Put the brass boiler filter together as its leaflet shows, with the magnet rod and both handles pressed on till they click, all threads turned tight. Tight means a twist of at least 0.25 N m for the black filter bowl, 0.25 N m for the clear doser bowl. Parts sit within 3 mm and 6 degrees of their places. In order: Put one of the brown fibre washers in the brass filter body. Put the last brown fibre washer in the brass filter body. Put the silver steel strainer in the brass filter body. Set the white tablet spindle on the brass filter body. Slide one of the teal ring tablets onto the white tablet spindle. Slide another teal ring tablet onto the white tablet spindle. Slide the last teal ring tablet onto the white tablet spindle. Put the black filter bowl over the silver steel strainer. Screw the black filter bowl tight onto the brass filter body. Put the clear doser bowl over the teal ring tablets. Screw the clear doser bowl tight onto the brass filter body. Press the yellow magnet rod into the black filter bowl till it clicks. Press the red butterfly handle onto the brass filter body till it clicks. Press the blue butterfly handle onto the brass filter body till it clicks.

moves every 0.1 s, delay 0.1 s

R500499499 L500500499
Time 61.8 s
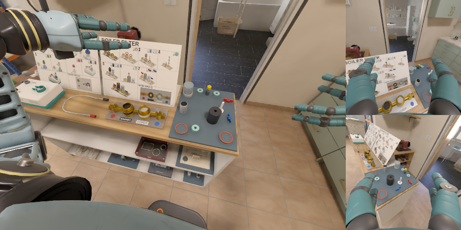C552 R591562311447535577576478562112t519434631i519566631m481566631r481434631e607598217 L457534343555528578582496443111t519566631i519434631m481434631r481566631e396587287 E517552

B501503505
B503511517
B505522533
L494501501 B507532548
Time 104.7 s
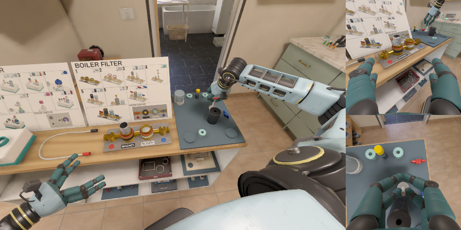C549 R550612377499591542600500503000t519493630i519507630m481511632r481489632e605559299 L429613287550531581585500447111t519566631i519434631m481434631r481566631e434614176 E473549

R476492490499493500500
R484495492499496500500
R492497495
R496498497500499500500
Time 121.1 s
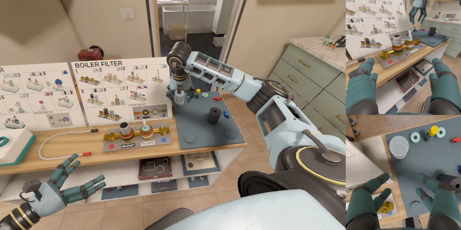C549 R512605371509597523598495481055t519464631i519535631m481535631r481465631e572569323 L429613287550531581585500447111t519566631i519434631m481434631r481566631e435614176 E473549

R540504532503523496500
R539504532504523496500
R539505532505523496500
R538505533505523497500
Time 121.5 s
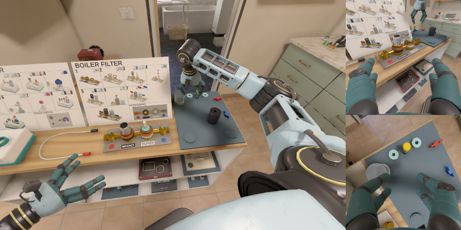C549 R524606381518596522590492458055t519464631i519535631m481535631r481465631e573568323 L429613287550531581585500447111t519566631i519434631m481434631r481566631e435614176 E473549

R536506532506522497500
R534506532506522496500
R532508530507522496500
R530509528507522496500
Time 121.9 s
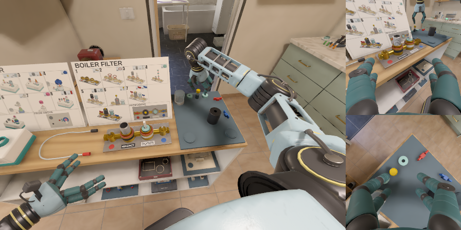C549 R537609393528594520575492434055t519464631i519535631m481535631r481465631e572567323 L429613287550531581585500447111t519566631i519434631m481434631r481566631e435614176 E473549

R528512526508521496500
R524515523508520496500
R519517518508518496500
R514517513507516497500
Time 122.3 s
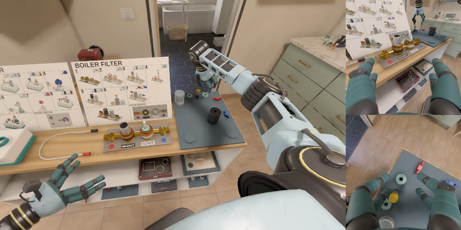C549 R547614402537591519555495417055t519464631i519535631m481535631r481465631e566567325 L429613287550531581585500447111t519566631i519434631m481434631r481566631e435614175 E473549

R509514508507513497500
R505511504506510498500
R502509501504506499500
R500507500
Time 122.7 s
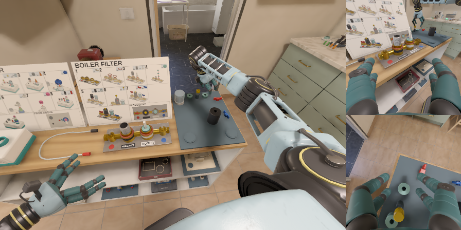C549 R551619405543589519541500409055t519464631i519535631m481535631r481465631e562569326 L429613287550531581585500447111t519566631i519434631m481434631r481566631e435614175 E473549

R499504499501501500500
hold
hold
hold
hold
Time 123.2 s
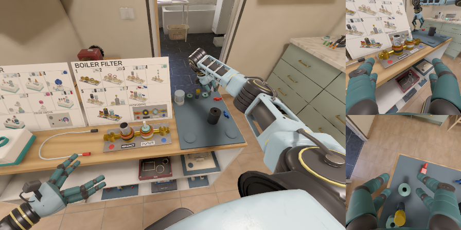C549 R551620405543588519540501408055t519464631i519535631m481535631r481465631e561569326 L429613287550531581585500447111t519566631i519434631m481434631r481566631e435614175 E473549

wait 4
R500505498500500499500t500505500i500495500m500495500r500505500
R500512497
R500518497t500505500i500495500m500495500r500505500
R501518497t500504500i500494499m500494499r500506499
R501515498t500501500i500499500m500499500r500501500
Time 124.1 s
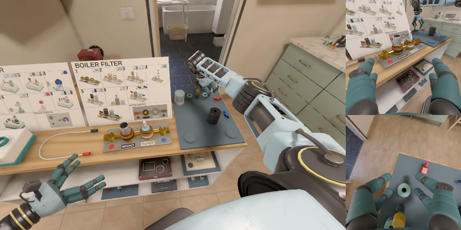C549 R551625404544588519540500408045t519470631i519531631m481531631r481469631e560571325 L429613287550531581585500447111t519566631i519434631m481434631r481566631e435614175 E473549

R501509498
R500504499i500501500r500499500
hold
hold
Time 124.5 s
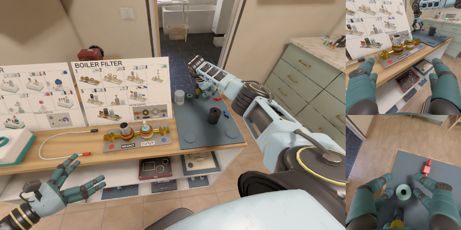C549 R551628404544588519540500408043t519470631i519530631m481529631r481470631e560572325 L429613287550531581585500447111t519566631i519434631m481434631r481566631e435614175 E473549

hold
Rt500505500i500495500m500495500r500505500
hold
Rt500505500i500495500m500495500
Rt500504500i500495500m500495500r500505500
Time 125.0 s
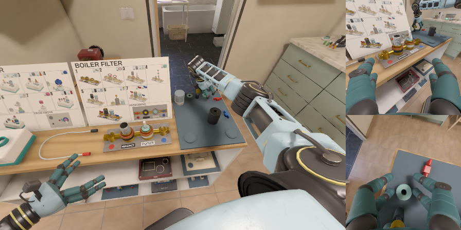C549 R551628404544588519540500408037t519474631i519527631m481527631r481473631e560572325 L429613287550531581585500447111t519566631i519434631m481434631r481566631e435614175 E473549

Rt500504500i500494499m500493499r500506499
Rt500509498i500486496m500485496r500515496
Rt500513495i500479492m500477491r500522492
Rt500498501i500503501m500499500r500502500
